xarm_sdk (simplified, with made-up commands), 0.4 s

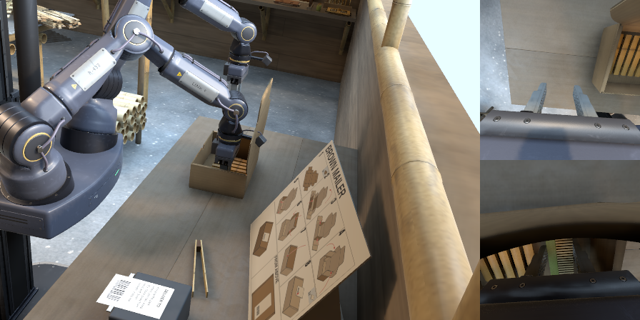R 474 121 18, 0 1 -100, -5 -100 -1, 43. L 440 412 154, 1 0 -100, -6 -100 0, 45. Base. Camera 605 -1067 691, -7 89 -45, 98 15 13
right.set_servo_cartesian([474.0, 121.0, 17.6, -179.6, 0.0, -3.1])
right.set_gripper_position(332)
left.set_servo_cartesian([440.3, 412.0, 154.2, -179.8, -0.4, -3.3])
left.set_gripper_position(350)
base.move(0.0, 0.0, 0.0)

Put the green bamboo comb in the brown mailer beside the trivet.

right.set_servo_cartesian([473.8, 120.8, 16.8, -179.5, 0.0, -3.1])
right.set_gripper_position(425)
left.set_servo_cartesian([440.3, 411.8, 154.4, -179.8, -0.4, -3.3])
base.move(-0.1, 0.0, 0.0)
